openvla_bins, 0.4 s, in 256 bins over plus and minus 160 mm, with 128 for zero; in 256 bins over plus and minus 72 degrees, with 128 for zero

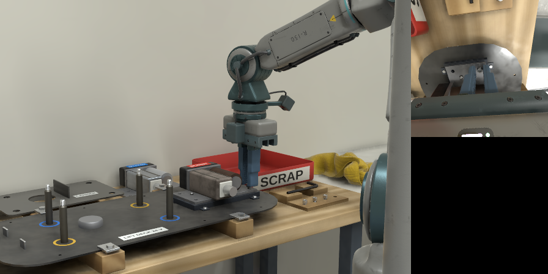R 84 82 1304, 0 98 18, 58 15 -80, 13. Camera 1192, 0 -98 -19

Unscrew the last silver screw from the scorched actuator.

128 128 128 129 215 144 29
